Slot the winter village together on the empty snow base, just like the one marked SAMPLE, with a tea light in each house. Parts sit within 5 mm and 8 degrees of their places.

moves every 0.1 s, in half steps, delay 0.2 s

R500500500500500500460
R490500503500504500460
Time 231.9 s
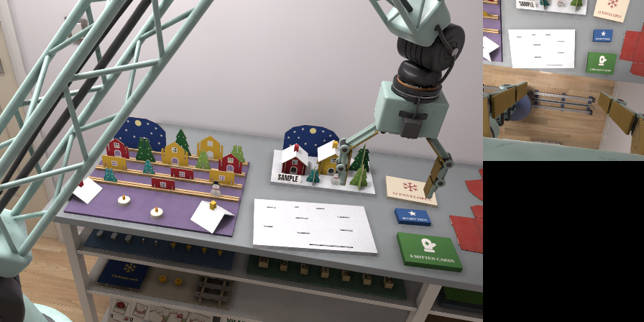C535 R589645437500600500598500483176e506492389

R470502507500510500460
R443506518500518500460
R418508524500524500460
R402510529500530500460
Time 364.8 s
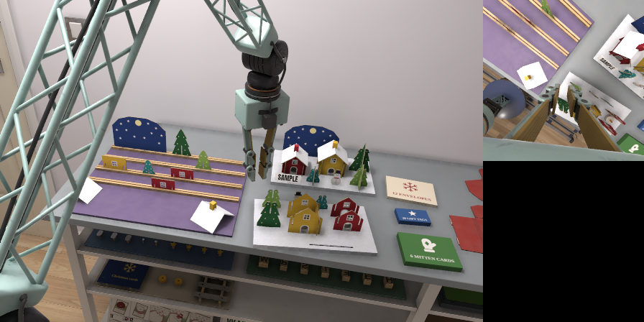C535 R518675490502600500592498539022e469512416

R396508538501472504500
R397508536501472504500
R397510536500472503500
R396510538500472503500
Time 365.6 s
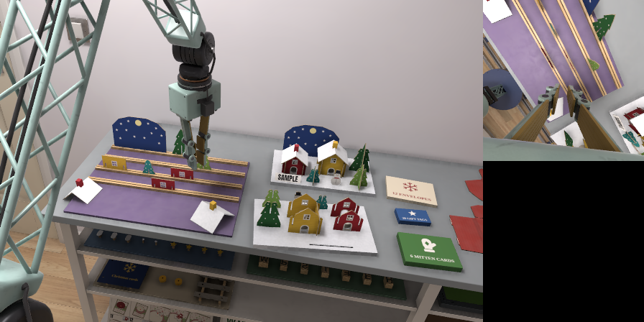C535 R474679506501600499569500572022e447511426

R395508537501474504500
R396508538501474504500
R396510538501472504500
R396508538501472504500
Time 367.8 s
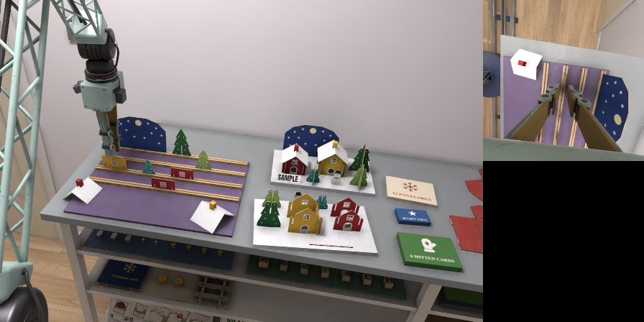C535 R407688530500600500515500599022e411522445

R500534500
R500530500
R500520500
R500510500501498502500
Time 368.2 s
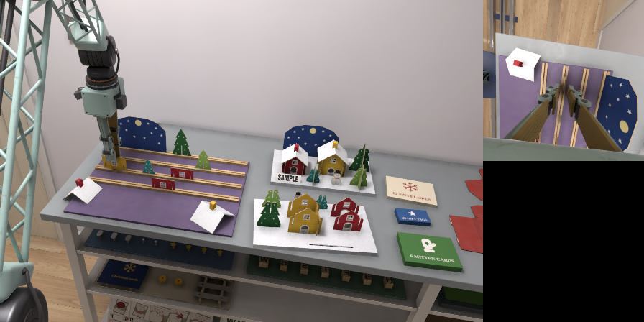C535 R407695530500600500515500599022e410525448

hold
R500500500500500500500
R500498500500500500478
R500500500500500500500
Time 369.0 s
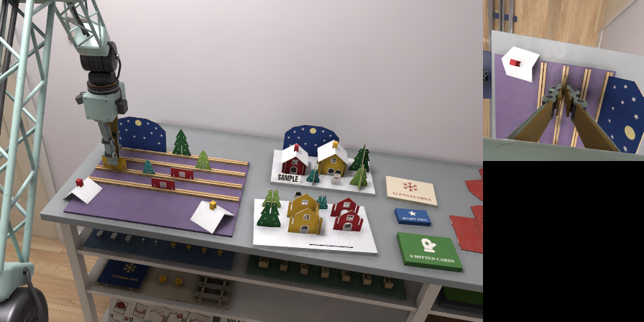C535 R407697530500600500514500599002e411527450

hold
hold
R501480502
R506460498500502500500
R527442489500508500500
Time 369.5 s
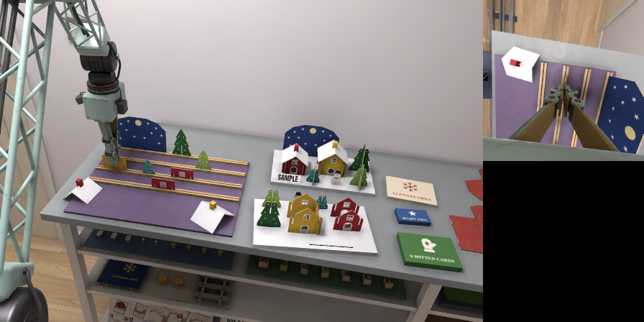C535 R407697530500600500514500599001e411527450

R552440479500516500500
R579452468500522500500
R595470463498528501500
R601480461497530500500
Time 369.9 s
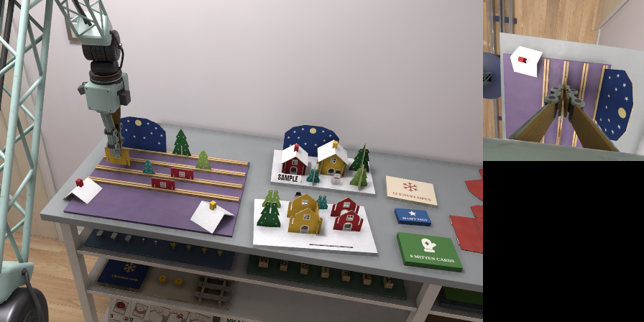C535 R412687528500600500520500598001e414520443

R601480458496530498500
R601478458498530497500
R603480460498530497500
R601480458498530497500
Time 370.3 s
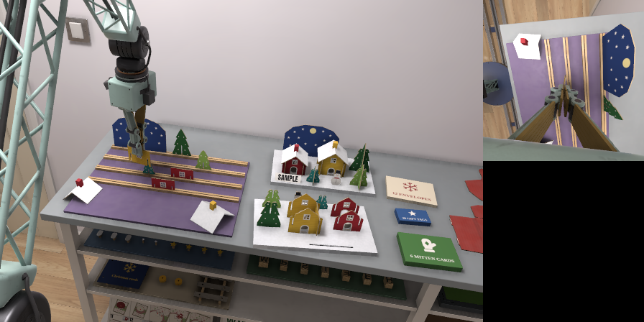C535 R433681520498600501540500591001e426514435

R603480460498530497500
R601478458498530497500
R600480460498530497500
R600480460498530497500
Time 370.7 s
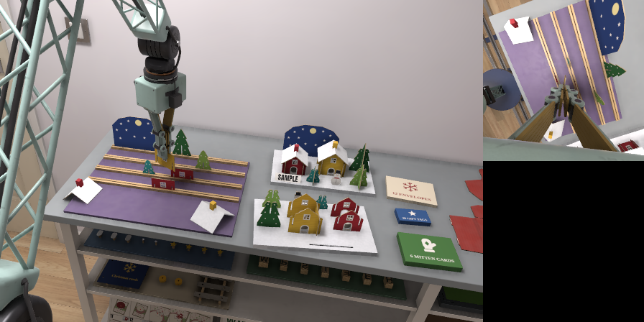C535 R454677511498600501560500580001e436510428

R603478460498530497500
R603480460498530497500
R603480460498530497500
R601480461498530497500
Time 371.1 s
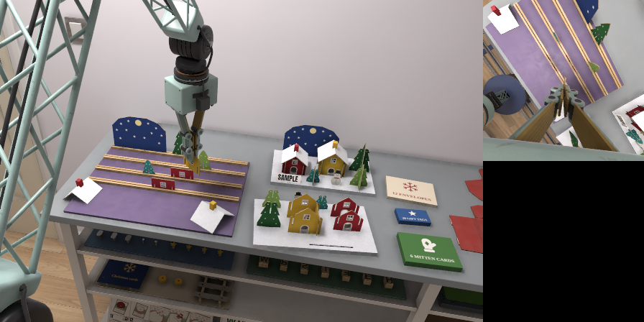C535 R475672503498600501576500565001e447507420

R603480460498530497500
R601480458498530497500
R603478460498530497500
R603478460498530497500
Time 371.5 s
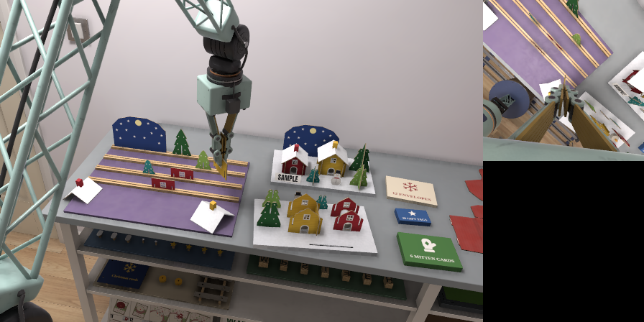C535 R497668494498600501588501547001e457506414

R603480460498532497500
R603480460498532497500
R603480460498530497500
R603480460498530497500
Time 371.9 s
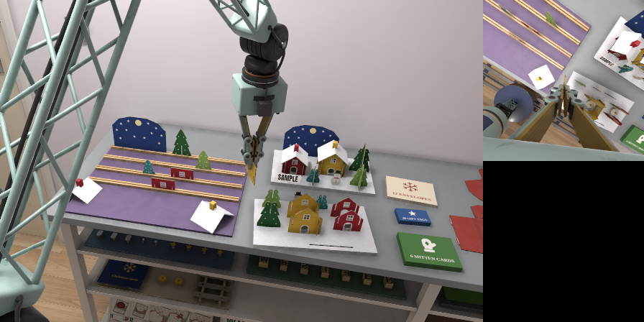C535 R518663486498600501597501526001e466506408

R598488461498528497500
R580520470498522497500
R557554479498516497500
R528574491
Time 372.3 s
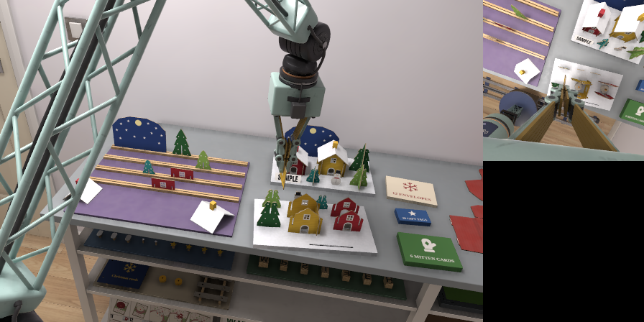C535 R539659477498600501600502504001e476508404

R508572497499504496500
R498556501
R498536501
R500516500
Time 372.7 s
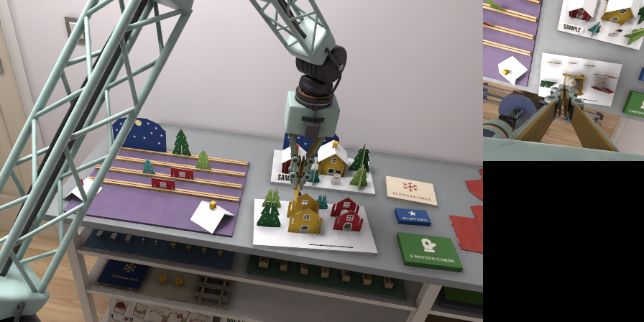C535 R547672474498600500600502496001e484514407

R500506500
hold
hold
hold
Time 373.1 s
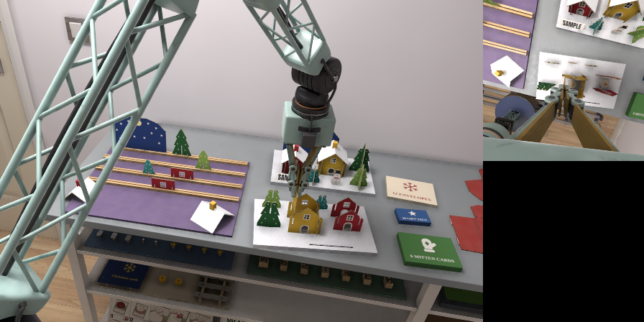C535 R547677474500600500600500496001e485516409

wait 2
R500504500
R498508501
R498512501
R500516500
R500522500
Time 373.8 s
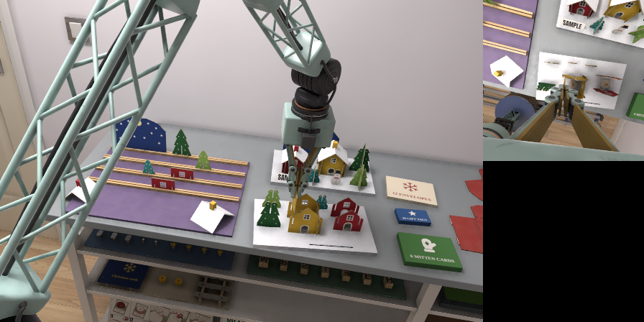C535 R547678474499600500600501496001e486516409

R500526500
R500528500
R500528500
R500528500
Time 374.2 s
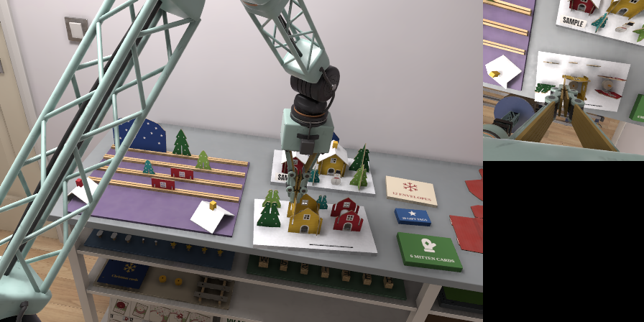C535 R547683474499600500600501496001e487518411

R499526498
R499524498
R500522500
R500522500
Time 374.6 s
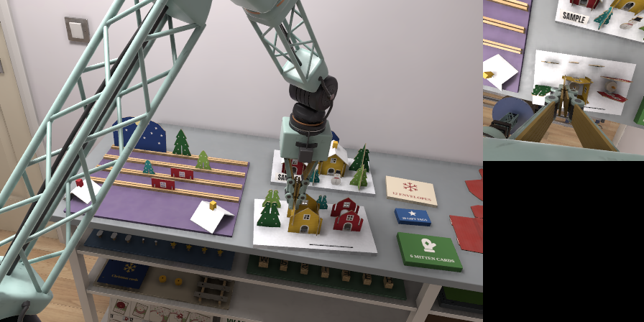C535 R547689474499600500600501496001e489520413

R500522500
R500520500
R501518502
R500516500
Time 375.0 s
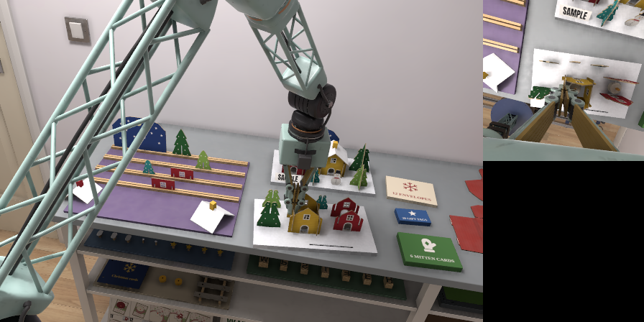C535 R547693474499600500600501496001e491523415

R500512500
hold
hold
R500502500500500500511
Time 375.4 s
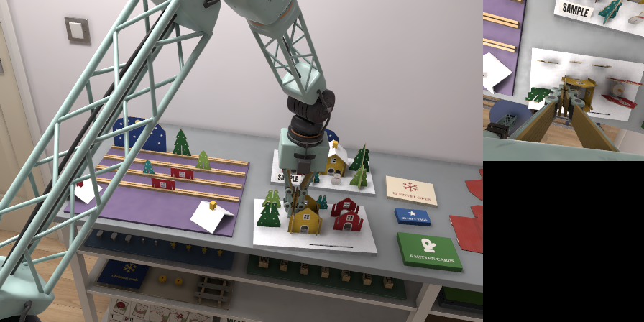C535 R547696474499600500600501496001e492524417

hold
hold
hold
hold
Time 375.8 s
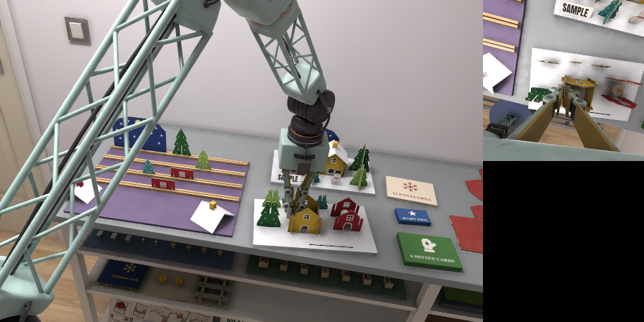C535 R547696474500600500600500496015e492524417

hold
hold
R500478500
R500454500
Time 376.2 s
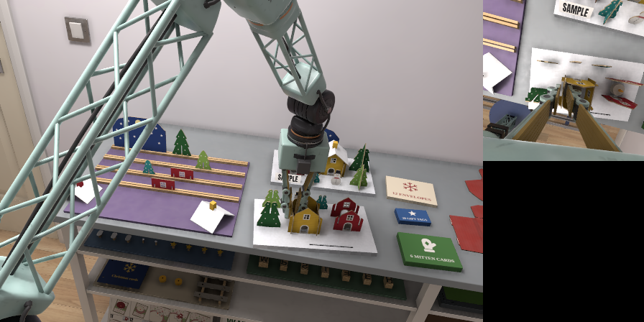C535 R547696474500600500600500496017e492524417

R500424500
R500408500500498500500
R492394503498496501500
R480398510498490501505
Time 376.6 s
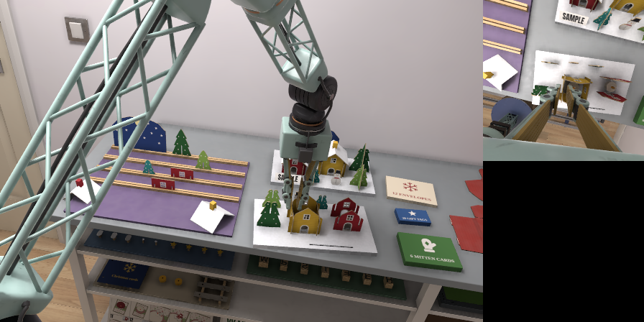C535 R547685474500600501600500496017e489520413

R455440527498478501500
R432484539498466501500
R421514548498460501500
R419518546498460501500
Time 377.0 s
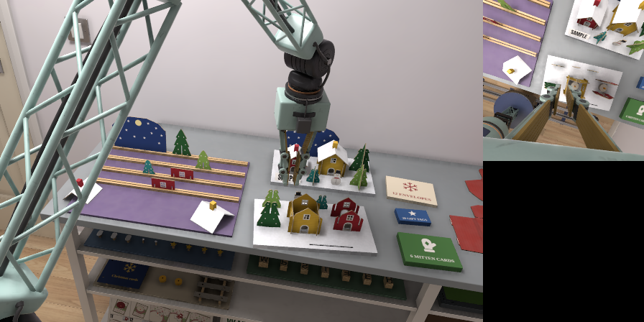C535 R541668478500600501600500508020e480511407

R419520546500460500500
R418522547501460502500
R418520544501460502500
R421520545501460502500
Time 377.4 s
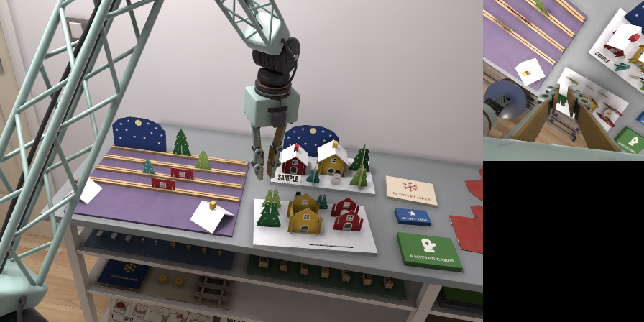C535 R523672488501600500593499537022e472511413

R419520546500462503500
R421520545501462504500
R419520546502460503500
R420520543502460503500
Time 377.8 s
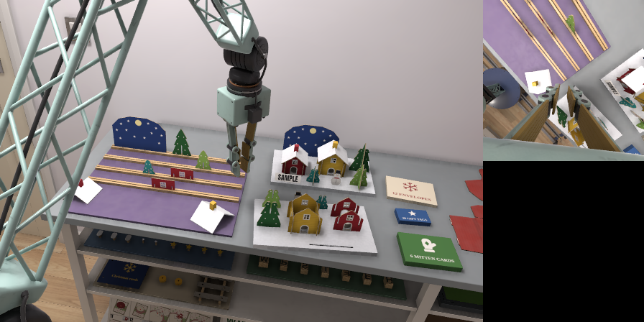C535 R507676497501600499579500562022e464513420

R419520546501460502500
R421520545501460502500
R419518546502460503500
R421518545502462503500
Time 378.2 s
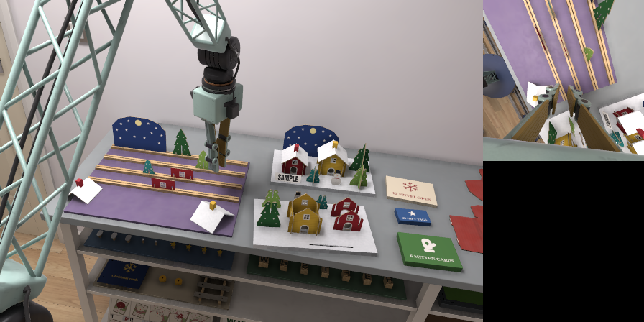C535 R490681507501600499557500582022e456515428

R421520545501462502500
R423522544501462502500
R433522538502466503500
R446524531502474503500
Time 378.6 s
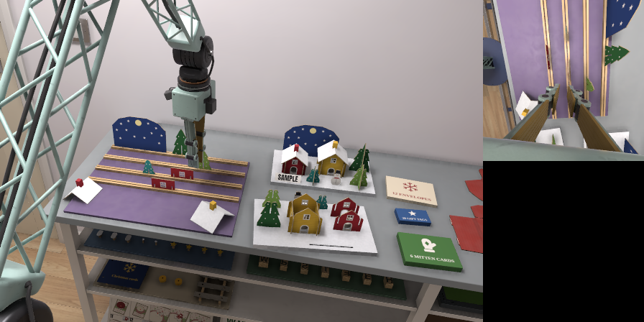C535 R473685516501600499531500595022e448518435

R469526519502484503500
R489528508
R498516501
R500506500
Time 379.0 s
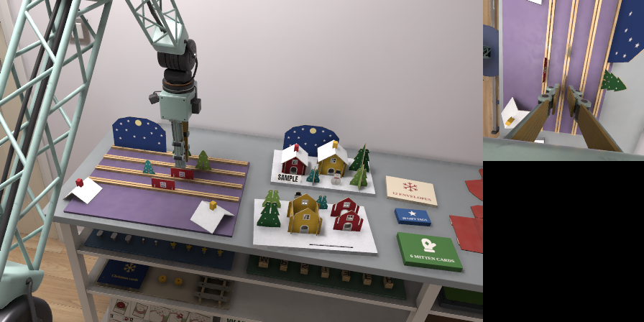C535 R463690522501600499514501599022e442522441

hold
hold
hold
hold
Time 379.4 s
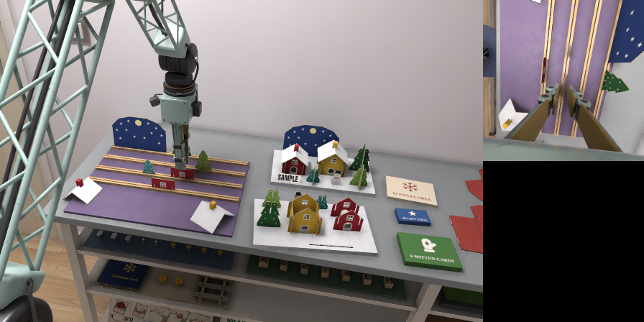C535 R463692522500600500515500599022e443523442

hold
R500512500
R503524500
R503534500
R502532499
R500528500
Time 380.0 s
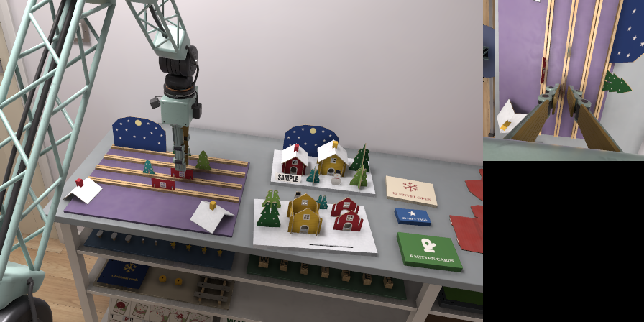C535 R463694522500600500515500599022e443524443

R500520500
R500510500
hold
hold
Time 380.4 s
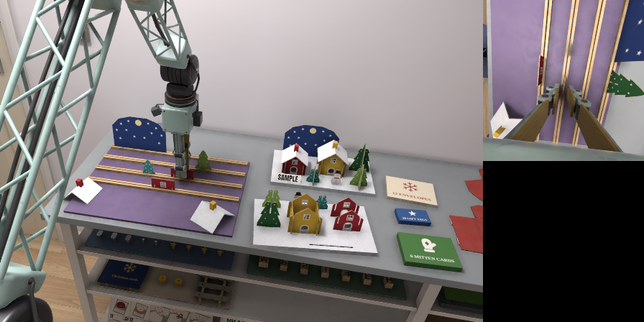C535 R463700522500600500515500599022e444527446

R500500500500500500478
hold
hold
hold
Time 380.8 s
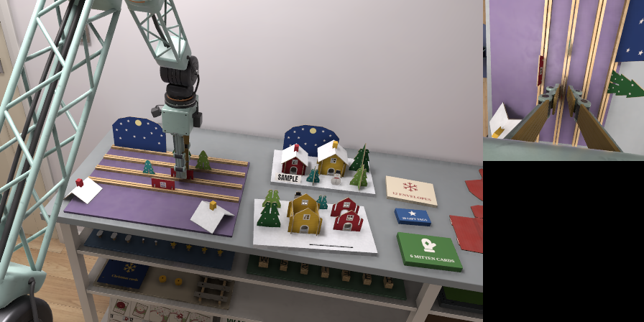C535 R463700522500600500515500599017e444527447

hold
hold
hold
hold
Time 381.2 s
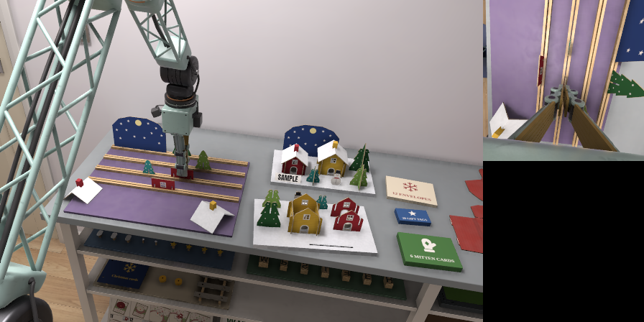C535 R463700522500600500515500599001e444527447

R501482502
R506462498500502500500
R527442492502508499500
R550440483502516499500
R575452473500524500500
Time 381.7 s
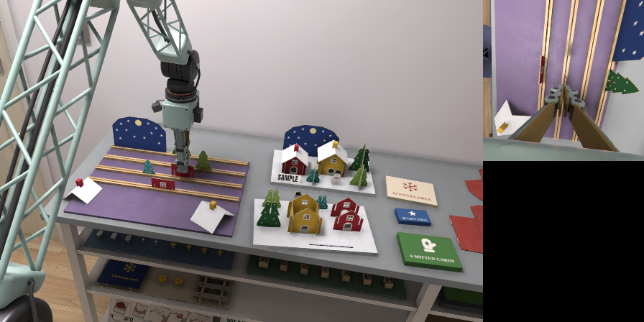C535 R466694521500600500517500599001e444523443

R593472470498530501500
R602482466498532501500
R602482466497532500500
R602480466498532497500
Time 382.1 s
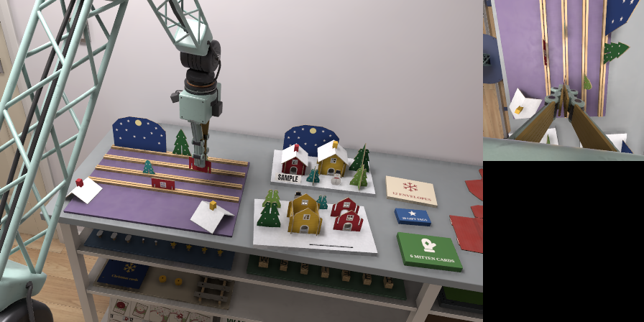C535 R481686516499600501534500594001e451520436

R602480466498532497500
R602480466499532496500
R602482466498532497500
R599480465499530498500
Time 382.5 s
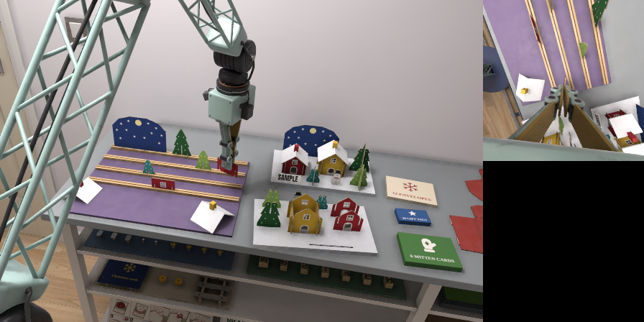C535 R503682509499600500555501583001e462519431

R600480467499530498500
R602480466499532496500
R601482468499532496500
R599482465498532497500
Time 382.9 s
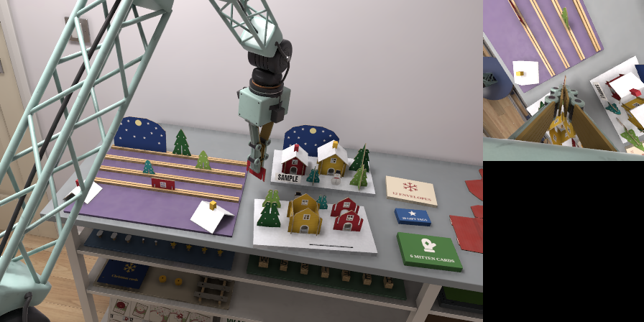C535 R524678501498600500573501569001e473519425

R600482467499532498500
R602480466499532498500
R602480466499532496500
R602480466499532496500
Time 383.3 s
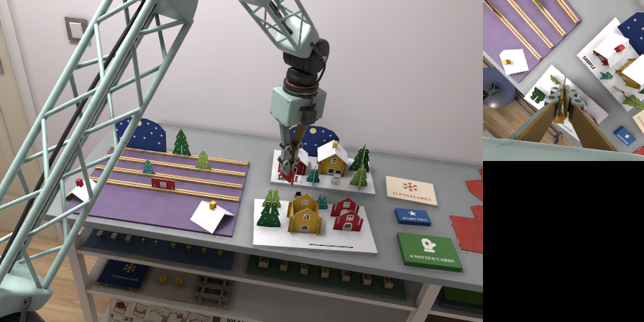C535 R545674494498600500587502549001e483521420

R600482467499532496500
R600482467499532498500
R600482467499532498500
R602484466500530497500
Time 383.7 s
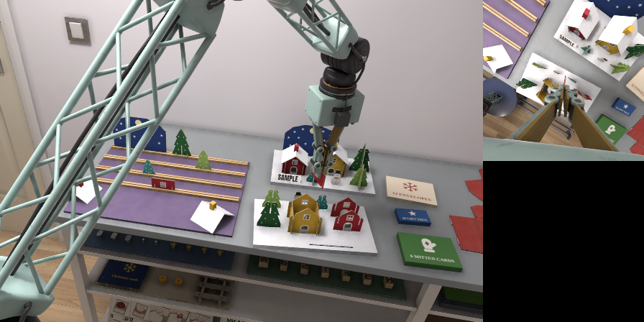C535 R567669487499600500596501527001e494525416

R599494465499530496500
R585520470499526496500
R566550478499520496500
R539570488499512496500
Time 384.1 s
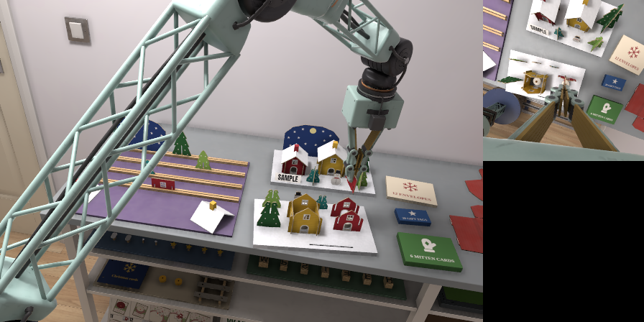C535 R588667480498600500600502505001e505530412

R518568497500506497500
R504552502
R500536500500500497500
R497516500
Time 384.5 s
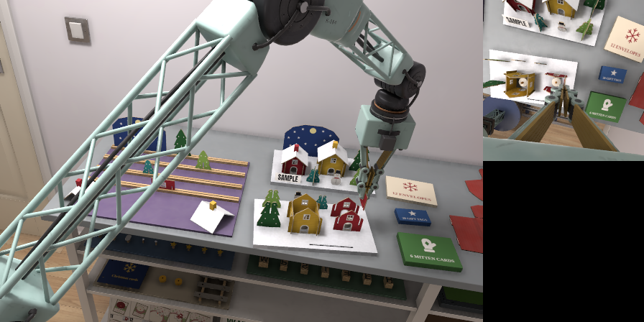C535 R595680477499600500600501496001e514539413

hold
R498500501
hold
hold
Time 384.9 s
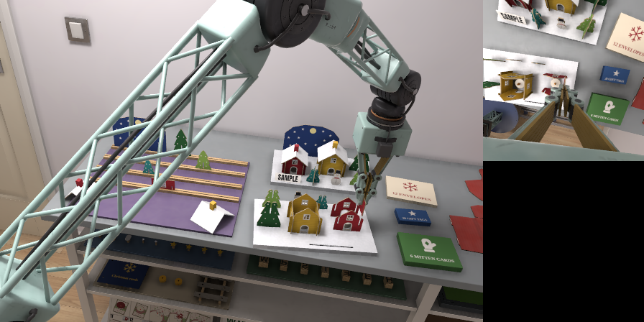C535 R595683477500600500600500496001e515540414

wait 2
R500504497
R500508497
R500512497500502500500
R500516500
R500524500
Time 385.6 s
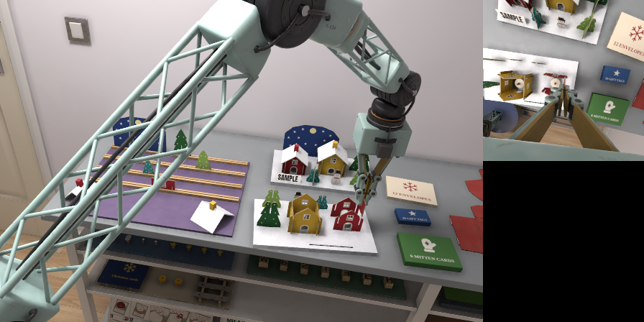C535 R595684477500600500600500497001e515540414

R500532500
R499534498
R499534498
R500528500
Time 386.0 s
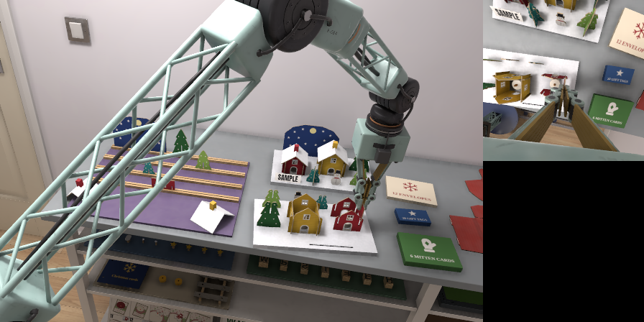C535 R595689477499600500600501496001e516542415

R500524500
R500524500
R500526500
R500520500
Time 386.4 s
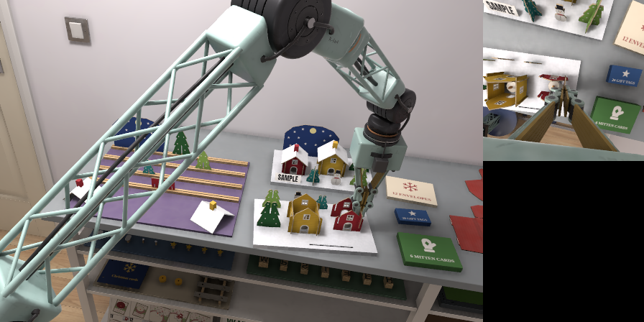C535 R595695477499600500600501496001e518545416

R500512500
hold
hold
hold
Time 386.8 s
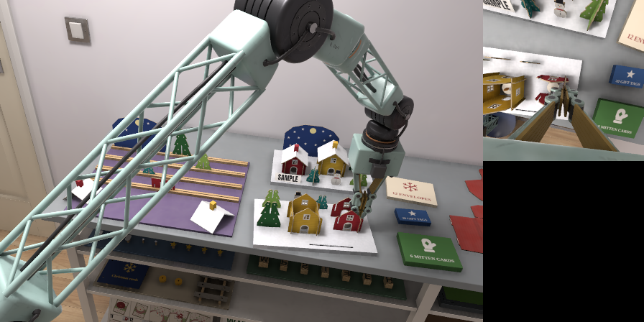C535 R595699477500600500600500496001e519547417

hold
R500502500500500500511
hold
hold
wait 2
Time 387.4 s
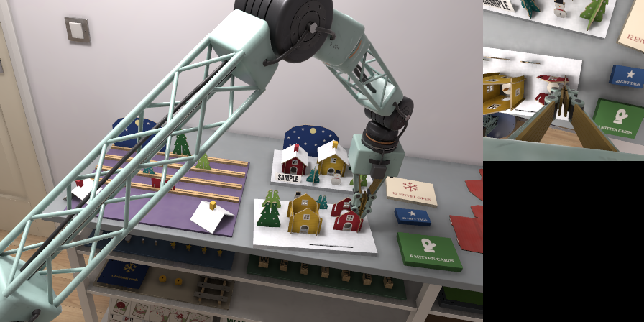C535 R595699477500600500600500496007e519547417

hold
hold
hold
R500482500
R500458500
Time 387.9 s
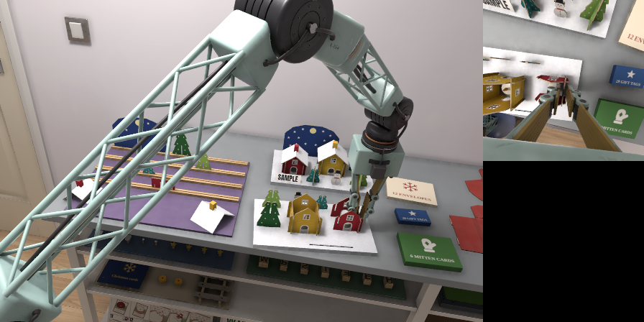C535 R595700477500600500600500496017e519547417

R498430501
R496414501500498500500
R482402503500494500500
R465404507498490501505
